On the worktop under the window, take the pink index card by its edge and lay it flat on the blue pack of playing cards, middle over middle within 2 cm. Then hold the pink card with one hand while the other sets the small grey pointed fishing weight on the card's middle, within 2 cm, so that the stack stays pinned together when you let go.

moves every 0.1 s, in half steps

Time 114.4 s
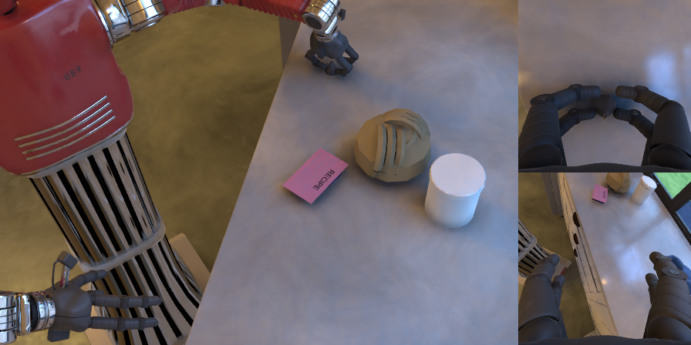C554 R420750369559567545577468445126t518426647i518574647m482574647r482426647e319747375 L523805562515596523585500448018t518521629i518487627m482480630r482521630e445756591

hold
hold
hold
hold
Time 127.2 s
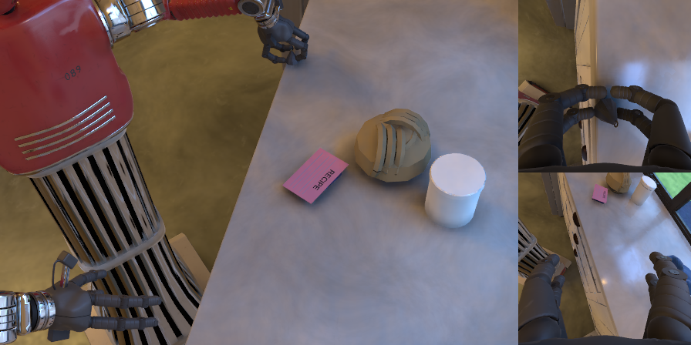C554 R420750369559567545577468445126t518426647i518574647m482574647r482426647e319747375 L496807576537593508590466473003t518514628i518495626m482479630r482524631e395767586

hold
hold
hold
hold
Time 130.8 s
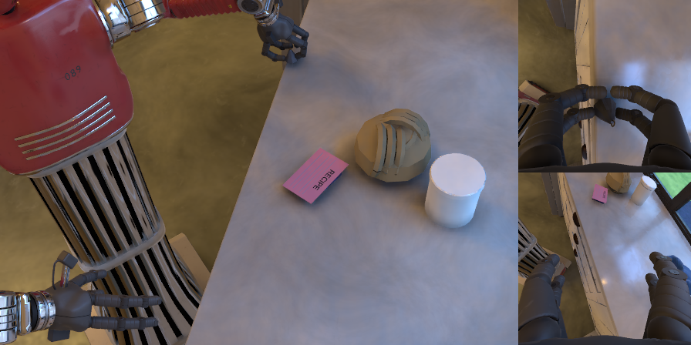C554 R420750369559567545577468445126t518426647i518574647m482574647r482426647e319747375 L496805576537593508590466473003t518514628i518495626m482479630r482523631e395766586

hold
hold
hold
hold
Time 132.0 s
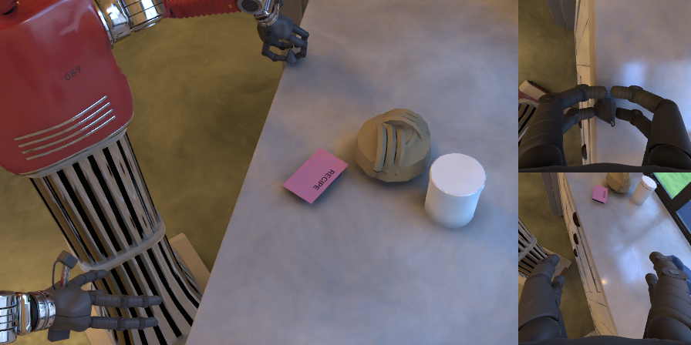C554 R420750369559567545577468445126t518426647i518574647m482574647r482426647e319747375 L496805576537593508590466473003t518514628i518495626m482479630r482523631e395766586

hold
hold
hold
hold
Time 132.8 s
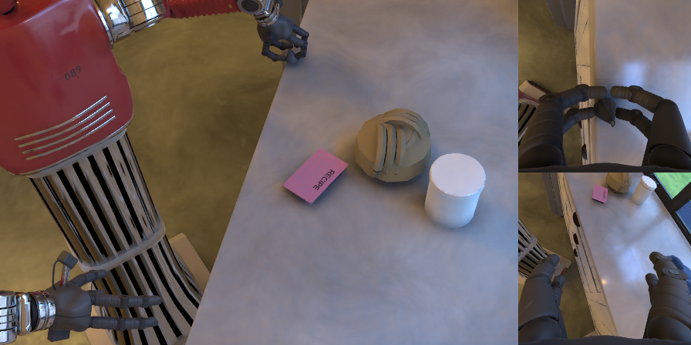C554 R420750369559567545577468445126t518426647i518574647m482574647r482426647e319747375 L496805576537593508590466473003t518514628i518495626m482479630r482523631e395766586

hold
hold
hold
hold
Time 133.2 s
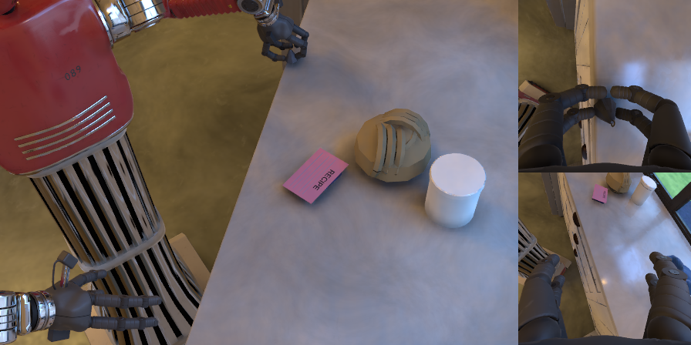C554 R420750369559567545577468445126t518426647i518574647m482574647r482426647e319747375 L496805576537593508590466473003t518514628i518495626m482479630r482523631e395766586

hold
hold
hold
hold
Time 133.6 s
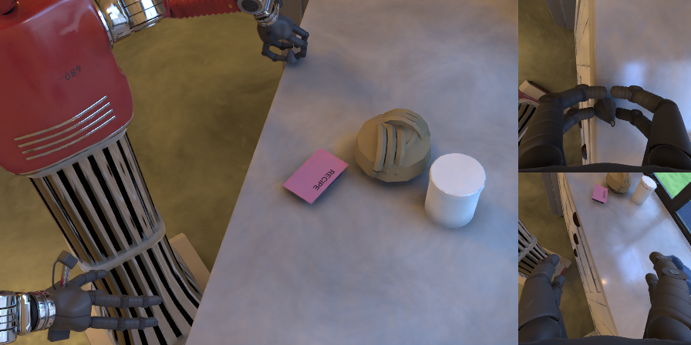C554 R420750369559567545577468445126t518426647i518574647m482574647r482426647e319747375 L496805576537593508590466473003t518514628i518495626m482479630r482523631e395766586

hold
hold
hold
hold
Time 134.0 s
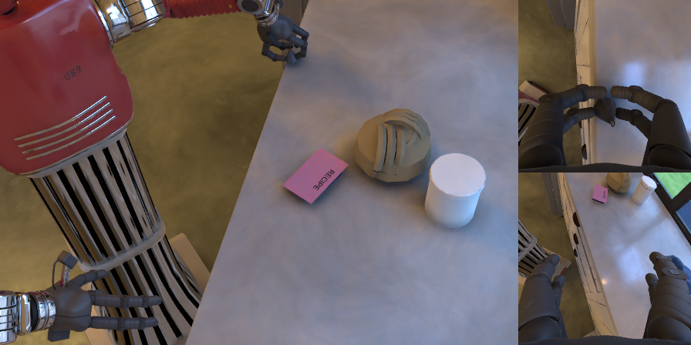C554 R420750369559567545577468445126t518426647i518574647m482574647r482426647e319747375 L496805576537593508590466473003t518514628i518495626m482479630r482523631e395766586

hold
hold
hold
hold
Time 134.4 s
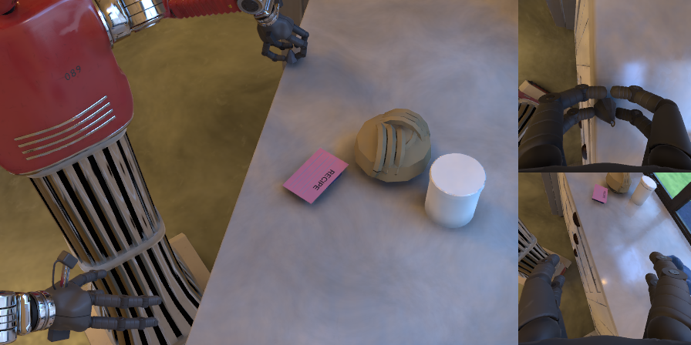C554 R420750369559567545577468445126t518426647i518574647m482574647r482426647e319747375 L496805576537593508590466473003t518514628i518495626m482479630r482523631e395766586

hold
hold
hold
hold
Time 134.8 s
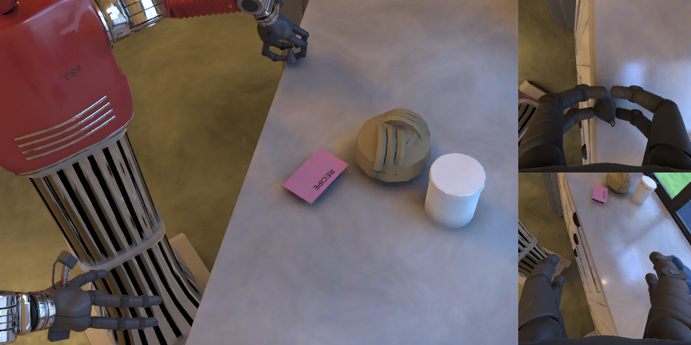C554 R420750369559567545577468445126t518426647i518574647m482574647r482426647e319747375 L496805576537593508590466473003t518514628i518495626m482479630r482523631e395766586

hold
hold
hold
hold
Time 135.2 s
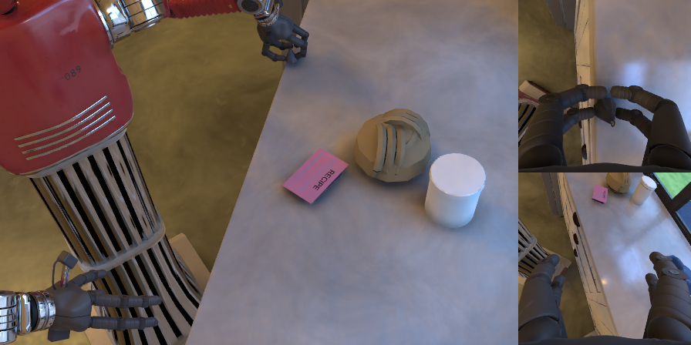C554 R420750369559567545577468445126t518426647i518574647m482574647r482426647e319747375 L496805576537593508590466473003t518514628i518495626m482479630r482523631e395766586

Rt500501501i500499500m500499500r500501500
Rt500521507i500492504m500492504r500508504
Rt500554510i500470509m500470509r500530509
Rt500581500i500448509m500448509r500552509
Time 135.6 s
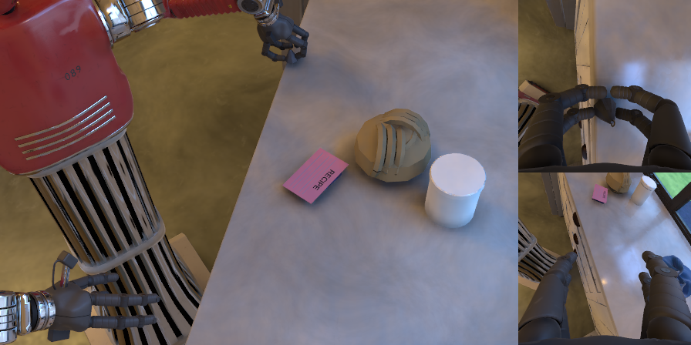C554 R420750369559567545577468445077t518463657i518557653m482557653r482443653e319747375 L496805576537593508590466473003t518514628i518495626m482479630r482523631e395766586

Rt500592475i500447505m500447505r500553505
Rt500562474i500465501m500465501r500535501
Ri500484499m500484499r500516499
Rt500511493
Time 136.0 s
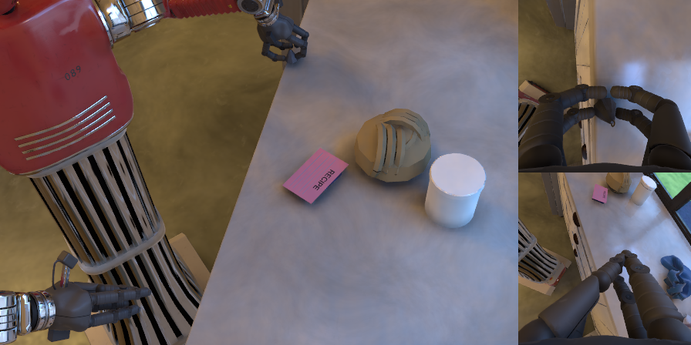C554 R420750369559567545577468445000t518524643i518534658m482514656r482486656e319747375 L496805576537593508590466473003t518514628i518495626m482479630r482523631e395766586

Rt497507494i500477495m500493496r500507496
Rt492497498i500474483m500492484r500508484
Rt486484501i500478464m500495466r500505465
Rt486480501i500484456m500504458r500496458
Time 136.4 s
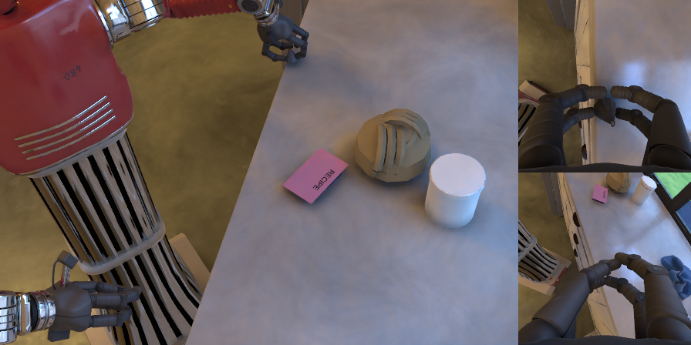C554 R420750369559567545577468445000t507512644i518516638m482506633r482494633e319747375 L496805576537593508590466473003t518514628i518495626m482479630r482523631e395766586

Rt492484502i500490466m500504470r500496471
Rt495490500i500502485m500504484r500496484
Rt497496500i500504497m500503495r500497494
Ri500501496m500502497
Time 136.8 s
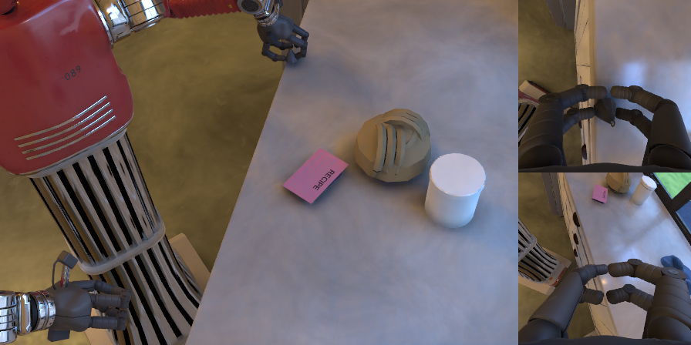C554 R420750369559567545577468445000t500499646i518513613m482510609r482489609e319747375 L496805576537593508590466473003t518514628i518495626m482479630r482523631e395766586

Rt500500501i500500496
hold
hold
Rt500500501i500499499
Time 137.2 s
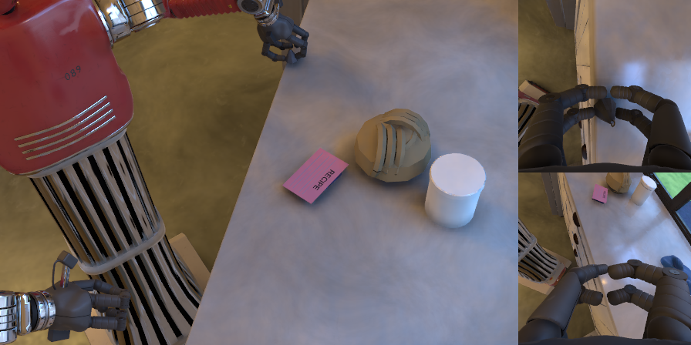C554 R420750369559567545577468445000t500499647i518512609m482511608r482489608e319747375 L496805576537593508590466473003t518514628i518495626m482479630r482523631e395766586

Rt500501500
hold
hold
hold
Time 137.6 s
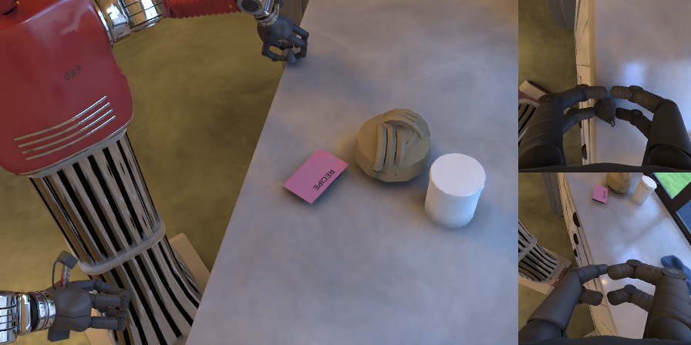C554 R420750369559567545577468445000t500500647i518511608m482511608r482489608e319747375 L496805576537593508590466473003t518514628i518495626m482479630r482523631e395766586

hold
Re487484493
Re476466485
Re474462485
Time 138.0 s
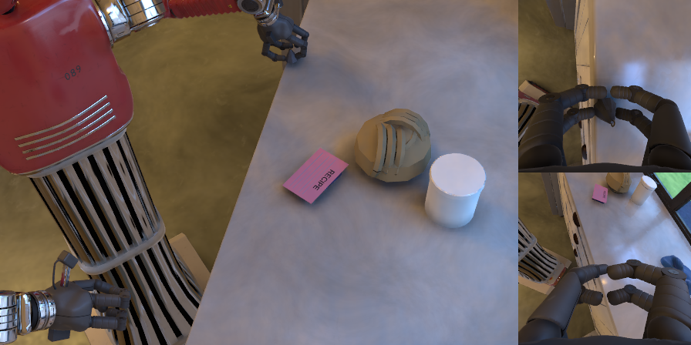C554 R420750369559567545577468446000t500500647i518511608m482511608r482489608e316743374 L496805576537592508590466473003t518514628i518495626m482479630r482523631e395766586

Re478462486
Re478462487
Re482462488
Re484458489
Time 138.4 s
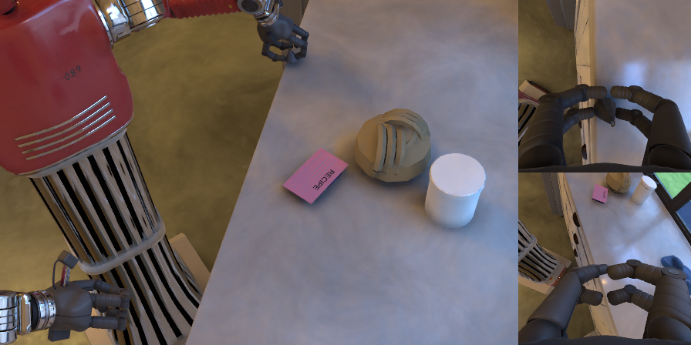C554 R420750369559567545577468445000t500500647i518511608m482511608r482489608e312735371 L496805576537593508590466473003t518514628i518495626m482479630r482523631e395766586

Re484460491
R501498504e489468494 L500492500
R514506523502504500500e496486497 L502480500e506502499
R530516545506508501500e506504501 L507466497500504500500e518514493
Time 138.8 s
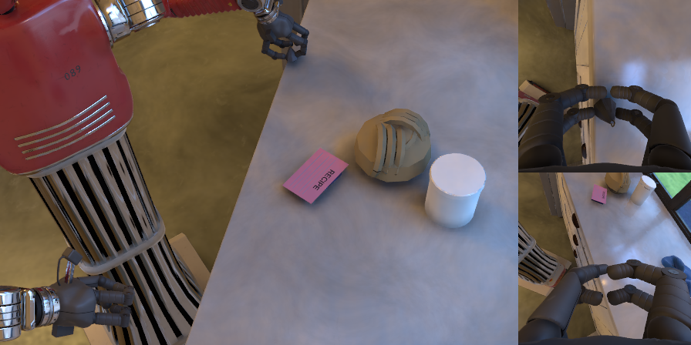C554 R422751372560566544576469443000t500500647i518511608m482511608r482489608e309728369 L496803576537592507590466473003t518514628i518495626m482479631r482523631e395766586

R548526567508512502500 L524456484504516501500e540514502
R559532583510516500500 L538456465507530504500e560496518
R565534592510518500500 L534468431511540504500e563488523
R565534594510518500500 L521482406512544502500
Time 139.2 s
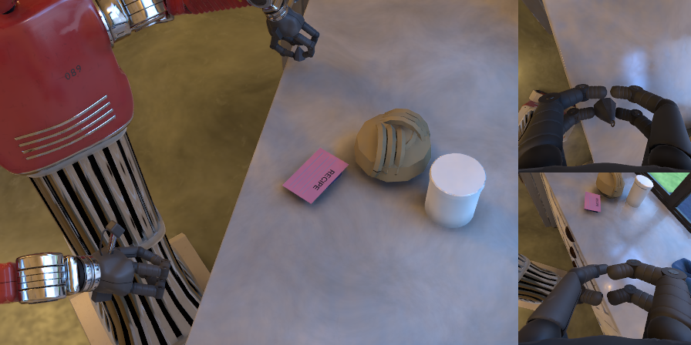C554 R436758391565564542569474433000t500500647i518511608m482511608r482489608e315732370 L503796564537593505581470450003t518514628i518495626m482479631r482523631e407766589

R563536594512520500500 L515486395512544502500
R565536594512520500500 L515486393511546504500
R567536595512518500500 L515488393511546504500
R566536597510518500500 L515488393511546504500
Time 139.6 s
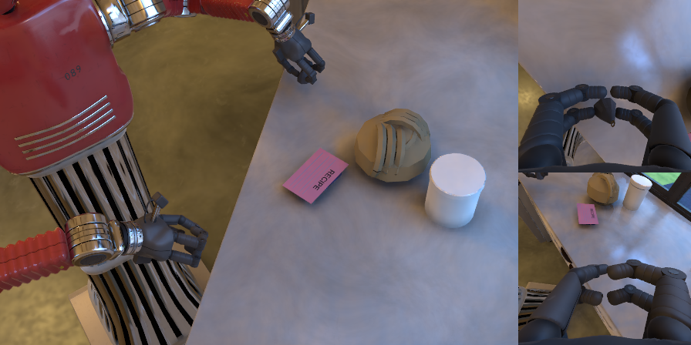C554 R451767411570561538559481422000t500500647i518511608m482511608r482489608e327737373 L506793540535594501560478423003t518514628i518495626m482479631r482523631e424764591

R563536594510518502500 L515486395511546504500e608472499
R564536596512520502500 L514484391511546504500e620464493
R565534592512520500500 L515486393509544504500
R566536597512520500500 L516486391509546504500
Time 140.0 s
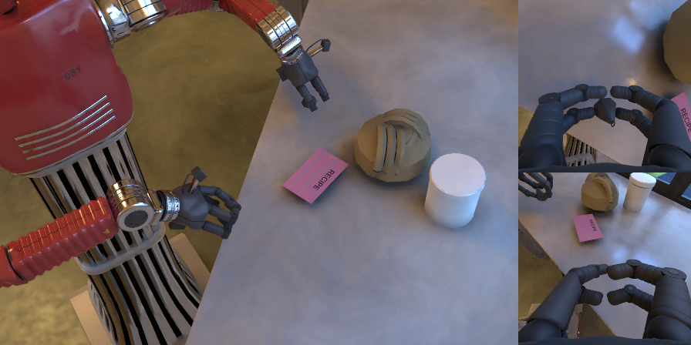C554 R465775432574558533547489413000t500500647i518511608m482511608r482489608e344745380 L509791516533594498530488405003t518514628i518495626m482479631r482523631e449757589

R567536595510520500500 L515486393509546504500
R565536594510518500500e573556576 L515486393511546504500
R565536594510518500500e571552583 L513488393511546504500e613450435
R561534583510518502500e561546585 L512492400507542504500
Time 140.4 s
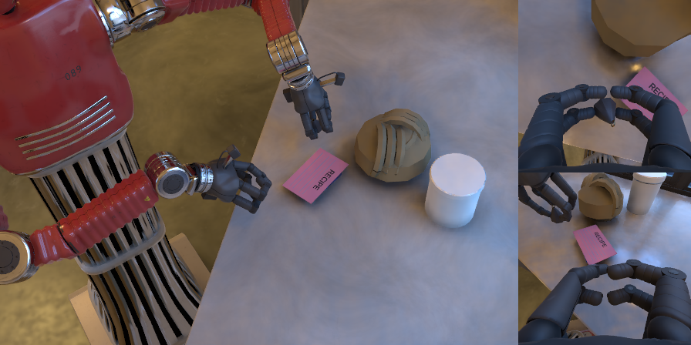C554 R480784452578556527535496406000t500500647i518511608m482511608r482489608e360757396 L512789493529596497496498400003t518514628i518495626m482479631r482523631e476746576

R548530565508514502500e547534572 L505496422504528503500
R538526544504508501500e532522553 L499500443502514502500
R531526531502506500500e524516542 L495504452500508502500
R531526527502504498500e522512541 L497504455
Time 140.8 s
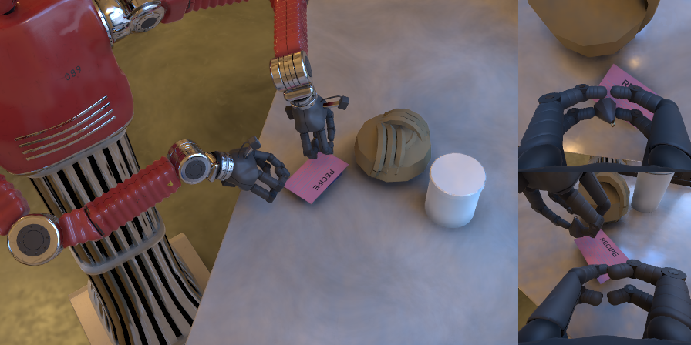C554 R489790462579556524529500404000t500500647i518511608m482511608r482489608e369762409 L512790480528596496485501401003t518514628i518495626m482479631r482523631e490733565

R529526520e520508534 L499506463498502502500e525476466
R526522513500502500500e519502528 L496506469e510524471
R518516510 L493506474e502538478
R507506505
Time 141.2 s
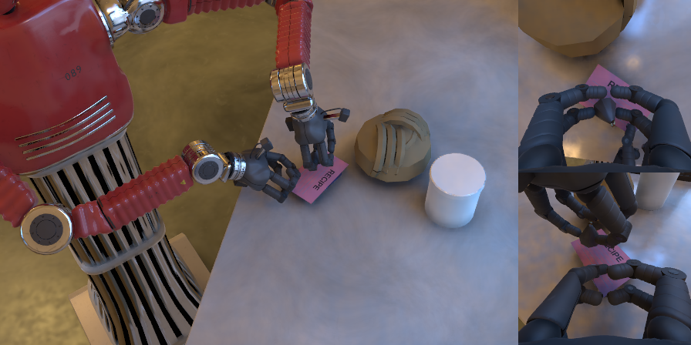C554 R494795464580556523528500404000t500500647i518511608m482511608r482489608e373763416 L511792474527596496484500401003t518514628i518495626m482479631r482523631e493733559

hold
hold
hold
hold
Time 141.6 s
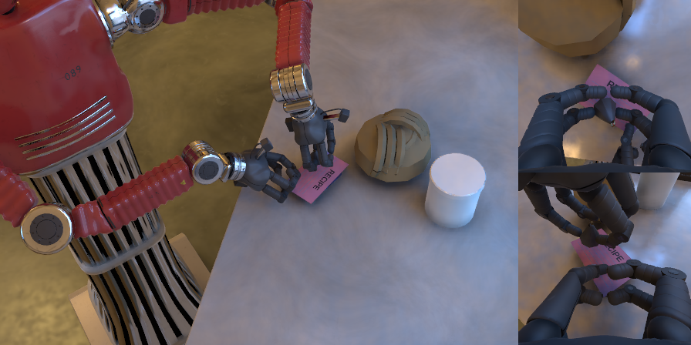C554 R494795464580556523528500404000t500500647i518511608m482511608r482489608e373763416 L511792474527596495484500401003t518514628i518495626m482479631r482523631e493733559

hold
R498494500
hold
hold
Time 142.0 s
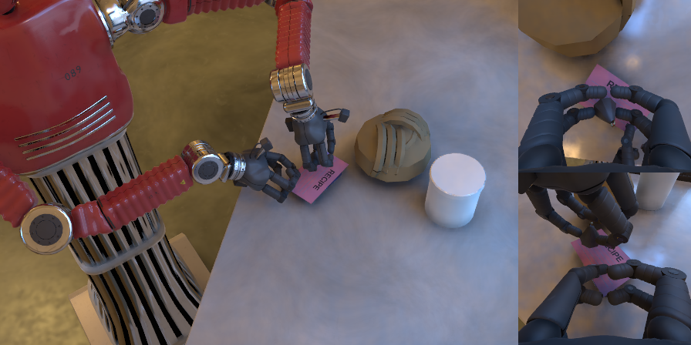C554 R494795464580556523528500404000t500500647i518511608m482511608r482489608e373763416 L511792474527596495484499401003t518514628i518495626m482479631r482523631e493733559

hold
R500498502
hold
hold
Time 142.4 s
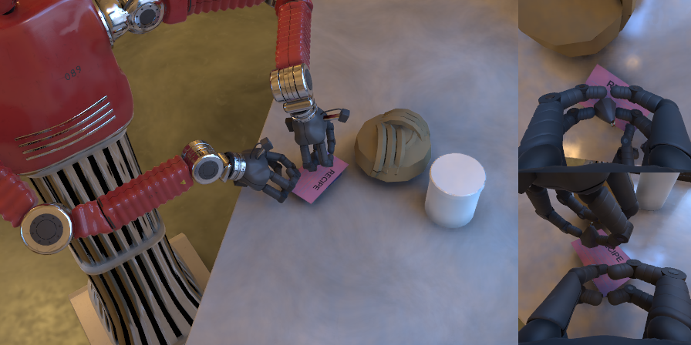C554 R494795464580556523528500404000t500500647i518511608m482511608r482489608e373763416 L511792474527596495484499401003t518514628i518495626m482479631r482523631e493733559

hold
hold
hold
hold
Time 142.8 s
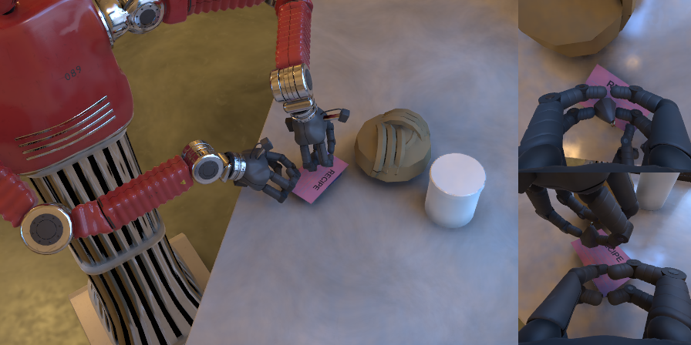C554 R494795464580556523528500404000t500500647i518511608m482511608r482489608e373763416 L511792474527596495484499401003t518514628i518495626m482479631r482523631e493733559

hold
hold
hold
hold
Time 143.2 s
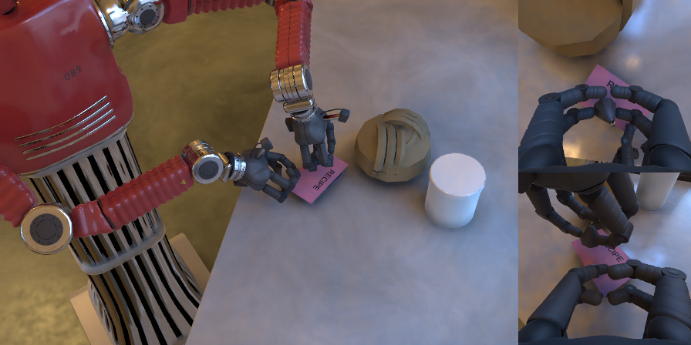C554 R494795464580556523528500404000t500500647i518511608m482511608r482489608e373763416 L511792474527596495484499401003t518514628i518495626m482479631r482523631e493733559

hold
hold
hold
hold
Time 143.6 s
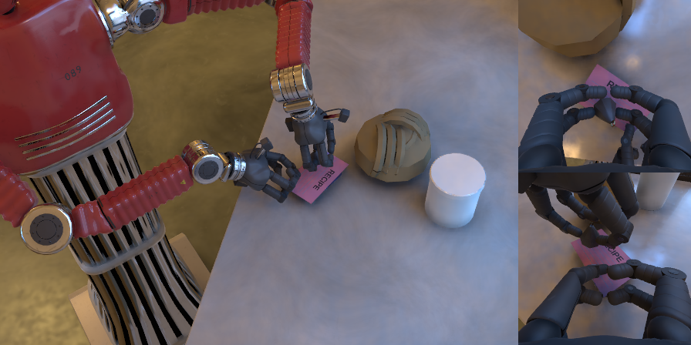C554 R494795464580556523528500404000t500500647i518511608m482511608r482489608e373763416 L511792474527596495484499401003t518514628i518495626m482479631r482523631e493733559

hold
hold
hold
hold
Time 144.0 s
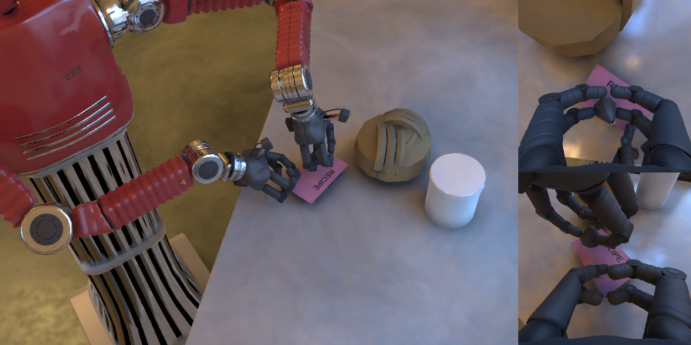C554 R494795464580556523528500404000t500500647i518511608m482511608r482489608e373763416 L511792474527596495484499401003t518514628i518495626m482479631r482523631e493733559

hold
hold
hold
hold
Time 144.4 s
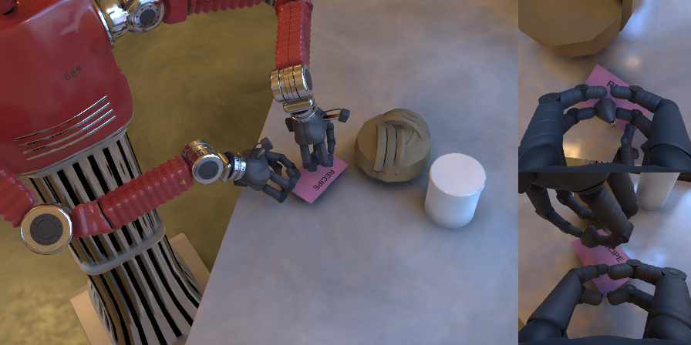C554 R494795464580556523528500404000t500500647i518511608m482511608r482489608e373763416 L511792474527596495484499401003t518514628i518495626m482479631r482523631e493733559

hold
hold
hold
hold
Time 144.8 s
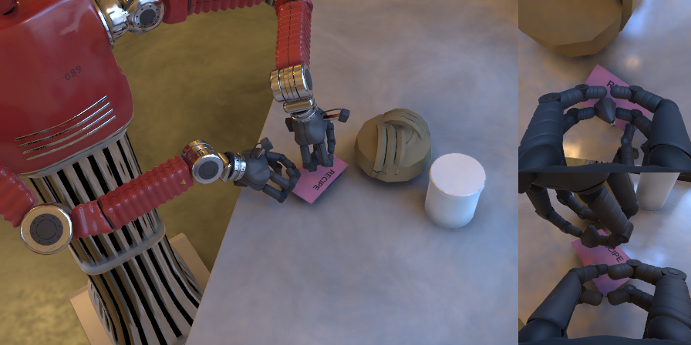C554 R494795464580556523528500404000t500500647i518511608m482511608r482489608e373763416 L511792474527596495484499401003t518514628i518495626m482479631r482523631e493733559

hold
hold
hold
hold
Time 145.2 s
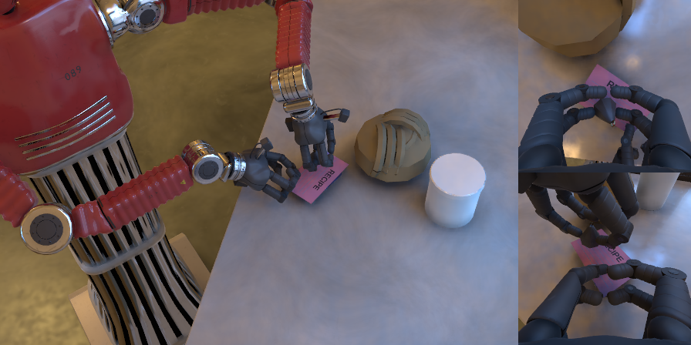C554 R494795464580556523528500404000t500500647i518511608m482511608r482489608e373763416 L511792474527596495484499401003t518514628i518495626m482479631r482523631e493733559

hold
hold
hold
hold
